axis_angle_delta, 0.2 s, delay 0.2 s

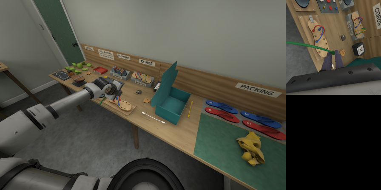R 745 197 222, 64 -10 -76, 64 -47 60, 12. Base. Camera 253 5 663, 74 5 -67, 6 -100 0

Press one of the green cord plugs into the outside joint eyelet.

position: 5.0 0.9 -4.6; rotation: 0.62 0.46 0.64 34.3; gripper: 0.0
